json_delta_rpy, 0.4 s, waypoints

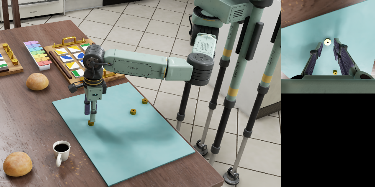R 795 55 58, -1 0 -100, -31 -95 0, 34. Base. Camera 1369 1023 986, -51 -63 -59, -82 57 11

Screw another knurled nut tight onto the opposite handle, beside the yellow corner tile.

{"arm": {"position": {"x": 0.5, "y": 1.9, "z": -26.4}, "rotation": {"roll": 0.1, "pitch": -0.5, "yaw": 0.3}}, "base": {"forward": -0.2, "left": 0.1, "turn_left": 0.0}}
